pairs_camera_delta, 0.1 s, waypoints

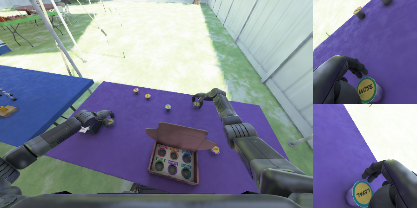R 333 -1 862, 0 66 75, -35 -71 62, 67, tips 15 6 124, 24 87 126, 6 88 125, -10 41 66, -22 39 60. L -333 126 747, 0 65 76, -17 75 -65, 67, tips 15 -6 124, 24 -88 126, 6 -88 125, -10 -41 66, -21 -39 60. Base. Head 0 49. Camera 1452, 0 -66 -75

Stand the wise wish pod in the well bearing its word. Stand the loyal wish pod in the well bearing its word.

R: position x=+0 y=-1 z=+1 rotation rx=-0.1 ry=+0.1 rz=+0.0 grip=-1 thumb thumb_x=+0 thumb_y=+0 thumb_z=+0 index index_x=+0 index_y=-1 index_z=+0 middle middle_x=+0 middle_y=-1 middle_z=+0 ring ring_x=+0 ring_y=-1 ring_z=+0 little little_x=+1 little_y=+0 little_z=-1 | L: position x=+0 y=+0 z=+0 rotation rx=-0.1 ry=-0.3 rz=-0.3 grip=+1 thumb thumb_x=+0 thumb_y=+0 thumb_z=+0 index index_x=+0 index_y=-1 index_z=+0 middle middle_x=+0 middle_y=+0 middle_z=+0 ring ring_x=+0 ring_y=+1 ring_z=+0 little little_x=+1 little_y=+0 little_z=+0 | base forward=+0 left=+0 turn_left=+0.0
